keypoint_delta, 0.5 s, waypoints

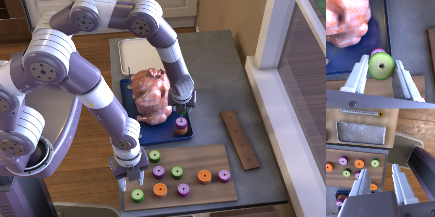R -89 1061 641, 0 100 0, -92 0 -39, 40. L 70 1223 1058, 4 93 37, 99 0 -11, 42. Base. Camera 2195, 0 76 65, 100 0 0

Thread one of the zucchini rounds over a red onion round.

R500500499 L500546507497500502506501500 B500500500
